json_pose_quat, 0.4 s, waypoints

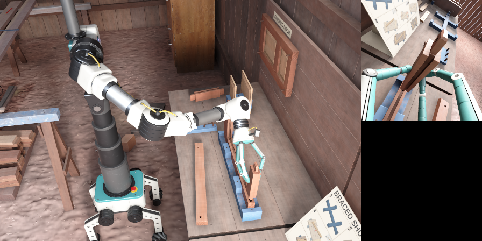R 621 -572 969, 0 -75 -66, -100 1 -1, 16, tips 0 -31 198, 5 3 197, -4 4 197. Base. Camera 318 -1431 1972, 5 78 -62, 99 -10 -5
{"arm": {"position": [0.621, -0.572, 0.969], "rotation": [0.293, 0.639, -0.647, 0.294], "gripper": 0.016, "thumb": [0.000, -0.031, 0.198], "index": [0.005, 0.003, 0.197], "middle": [-0.004, 0.004, 0.197]}, "base": [0.000, 0.000, 0.000]}

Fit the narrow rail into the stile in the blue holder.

{"arm": {"position": [0.621, -0.573, 0.958], "rotation": [0.295, 0.638, -0.647, 0.298], "gripper": 0.017, "thumb": [0.000, 0.004, 0.186], "index": [-0.006, -0.020, 0.187], "middle": [0.007, -0.020, 0.187]}}
